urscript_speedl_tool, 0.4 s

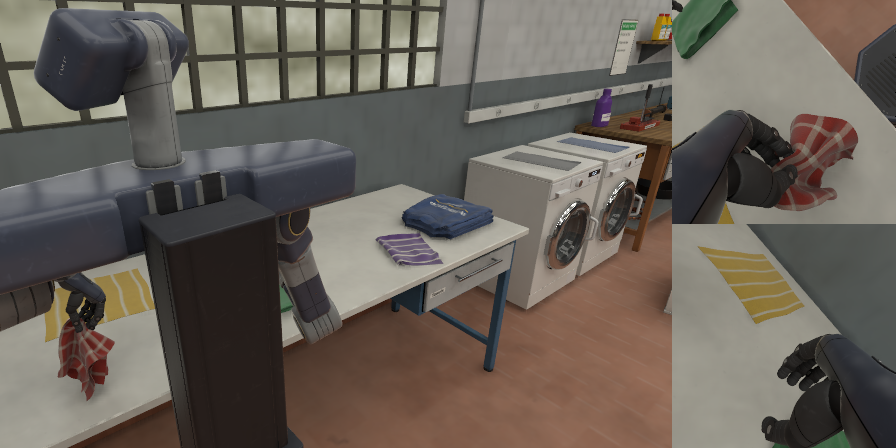R -313 639 1118, -8 100 4, -85 -9 52, 44, tips 15 17 124, 21 76 125, 4 76 125, -12 77 122, -27 79 109. L -599 649 888, -32 92 -25, -72 -40 -57, 0, tips 19 -46 121, 23 -62 126, 4 -59 126, -13 -53 122, -28 -55 109. Base. Camera 1611, 0 40 92, 100 0 0

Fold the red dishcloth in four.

speedl(in_tool([0.000, 0.000, 0.000, 0.00, 0.00, 0.00]), a=5) # right
rq_move(138) # right
set_thumb([0.000, 0.000, 0.000]) # right
set_index([0.000, 0.000, 0.000]) # right
set_middle([0.000, 0.000, 0.000]) # right
set_ring([0.000, 0.000, 0.000]) # right
set_little([0.000, 0.000, 0.000]) # right
speedl(in_tool([-0.002, 0.005, 0.009, -0.63, 0.02, 0.01]), a=5) # left
rq_move(255) # left
set_thumb([0.000, 0.000, 0.000]) # left
set_index([0.000, 0.000, 0.000]) # left
set_middle([0.000, 0.000, 0.000]) # left
set_ring([0.000, 0.000, 0.000]) # left
set_little([0.000, 0.000, 0.000]) # left
set_base([0.000, 0.000, 0.000])
